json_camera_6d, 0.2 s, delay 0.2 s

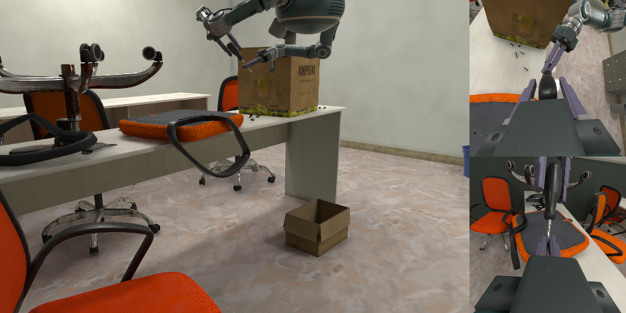R 55 -451 1850, -80 46 -39, -53 -21 82, 5. L -1 -512 1799, 61 58 53, 78 -31 -55, 48. Camera 1075, -1 -97 -25
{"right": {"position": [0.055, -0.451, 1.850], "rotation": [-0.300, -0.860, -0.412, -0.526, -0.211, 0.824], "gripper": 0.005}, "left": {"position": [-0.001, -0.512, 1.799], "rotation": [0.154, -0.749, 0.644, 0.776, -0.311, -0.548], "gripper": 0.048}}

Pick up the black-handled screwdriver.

{"right": {"position": [0.055, -0.452, 1.850], "rotation": [-0.298, -0.862, -0.410, -0.526, -0.211, 0.824], "gripper": 0.000}, "left": {"position": [0.021, -0.493, 1.818], "rotation": [0.153, -0.751, 0.642, 0.777, -0.310, -0.548], "gripper": 0.040}}
